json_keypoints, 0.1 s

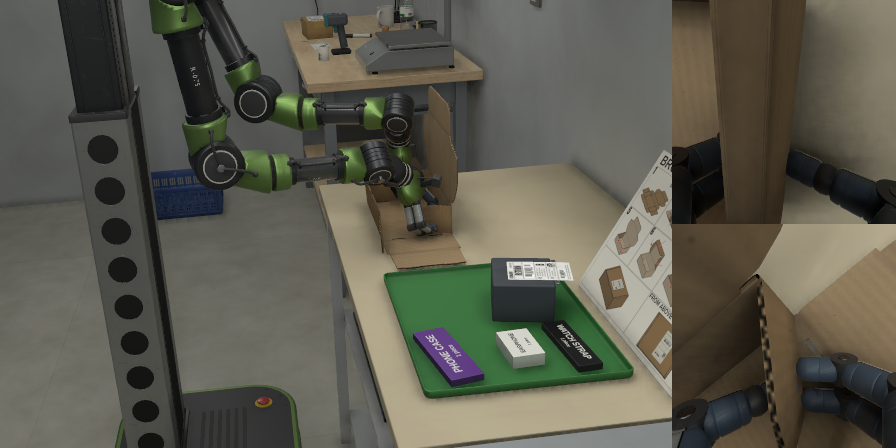R 586 -95 830, 45 -3 -89, -51 -83 -23, 0, tips 0 1 127, 12 17 129, -12 18 126. L 555 113 827, 7 -14 -99, 1 99 -14, 3, tips 0 8 127, 12 -13 129, -12 -13 129. Base. Camera 210 -1882 1589, 8 92 -38, 99 -11 -5
{"right": {"points": [531.4, -91.4, 936.5, 590.7, -87.1, 831.8, 580.5, -103.7, 827.3], "thumb": [0.0, 0.9, 126.5], "index": [11.5, 16.5, 128.5], "middle": [-11.5, 18.2, 126.3]}, "left": {"points": [546.6, 130.0, 945.8, 555.0, 124.1, 825.6, 554.8, 101.2, 829.0], "thumb": [0.0, 7.8, 126.8], "index": [11.5, -12.5, 128.6], "middle": [-11.5, -12.5, 128.6]}, "base": [0.0, 0.0, 0.000]}

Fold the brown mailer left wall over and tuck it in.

{"right": {"points": [526.3, -92.1, 916.6, 587.0, -84.2, 812.9, 576.9, -100.7, 807.7], "thumb": [0.0, 11.9, 118.6], "index": [11.5, 9.1, 125.9], "middle": [-11.5, 7.9, 125.2]}, "left": {"points": [547.9, 127.4, 943.4, 556.3, 120.1, 823.5, 556.1, 100.3, 826.3], "thumb": [0.0, -8.0, 116.1], "index": [11.5, -2.6, 124.1], "middle": [-11.5, -2.6, 124.1]}, "base": [0.0, -0.1, 0.000]}
